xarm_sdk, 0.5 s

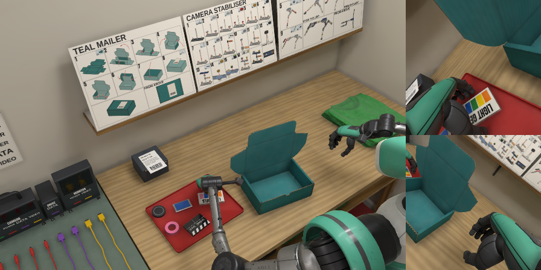R 476 -214 1017, 6 11 -99, 96 27 9, 33, tips 15 23 125, 21 71 126, 4 71 125, -13 72 122, -27 74 109. L 588 274 861, 0 0 -100, -96 27 0, 73, tips 15 -3 124, 21 -91 126, 4 -91 125, -13 -92 122, -27 -93 108. Base. Camera -273 661 2019, 69 -29 -66, -40 -92 -2
right.set_servo_cartesian([476.1, -214.1, 1017.4, 175.0, -5.1, 106.2])
right.set_gripper_position(292)
right.move_thumb(15.0, 23.1, 124.6)
right.move_index(20.8, 71.1, 125.6)
right.move_middle(3.9, 71.2, 125.2)
right.move_ring(-12.8, 71.9, 121.6)
right.move_little(-27.1, 74.0, 109.3)
left.set_servo_cartesian([588.5, 274.0, 860.9, 180.0, 0.2, -105.8])
left.set_gripper_position(646)
left.move_thumb(15.3, -2.8, 124.3)
left.move_index(21.2, -90.9, 125.5)
left.move_middle(3.7, -90.6, 125.2)
left.move_ring(-12.7, -91.8, 121.7)
left.move_little(-27.4, -92.8, 107.9)
base.move(0.0, 0.0, 0.0)

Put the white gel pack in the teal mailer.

right.set_servo_cartesian([476.1, -214.1, 1017.2, 175.0, -5.1, 106.2])
right.set_gripper_position(297)
right.move_thumb(15.1, 23.0, 124.7)
right.move_index(20.9, 71.9, 125.3)
right.move_middle(3.9, 71.4, 125.2)
right.move_ring(-12.8, 72.1, 121.7)
right.move_little(-27.2, 73.8, 109.3)
left.set_servo_cartesian([588.6, 274.0, 854.5, 180.4, 0.2, -105.8])
left.set_gripper_position(618)
left.move_thumb(15.2, -5.8, 124.3)
left.move_index(21.3, -88.9, 125.6)
left.move_middle(3.7, -87.2, 125.1)
left.move_ring(-12.7, -88.8, 121.7)
left.move_little(-27.4, -86.8, 108.9)
base.move(0.1, 0.2, 0.0)
